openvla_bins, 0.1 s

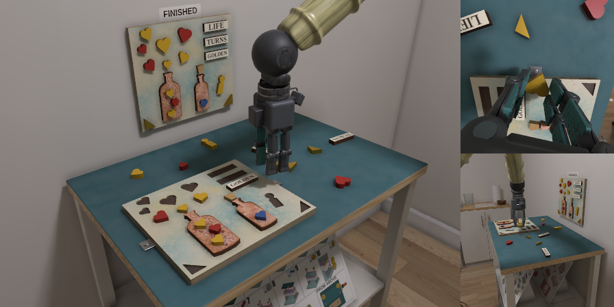R 90 15 828, 3 88 48, 39 43 -82, 34. Base. Camera 477, -2 -88 -47

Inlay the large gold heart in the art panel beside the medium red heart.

111 131 124 129 149 139 65 128 128 128
